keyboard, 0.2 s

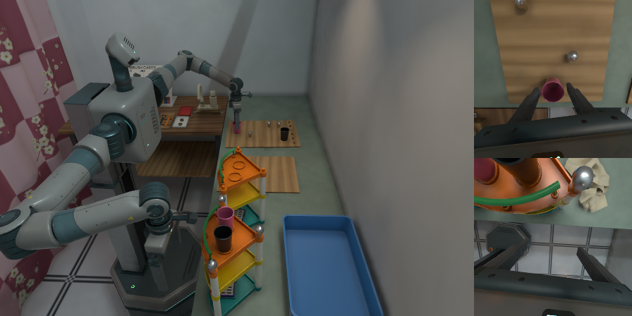R -212 774 547, 0 100 0, -14 0 -99, 128. L -23 961 1696, 0 100 0, 10 0 -100, 71. Base. Camera 1031, -1 59 81, 100 2 0

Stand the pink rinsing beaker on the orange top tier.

L> x21
